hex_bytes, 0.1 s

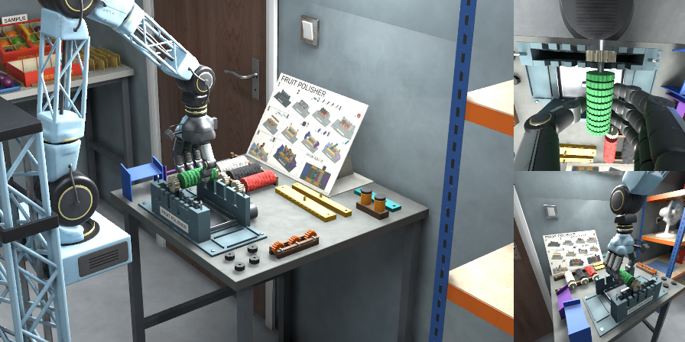R -168 963 2201, 0 100 0, -59 0 81, 39, tips 0 -32 176, 30 30 178, 0 30 178, -30 30 178. Base. Camera 1104, 0 40 92, 100 0 0

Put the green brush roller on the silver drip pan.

7FB805825800800800D81800800800800800800800800800800800800800800800
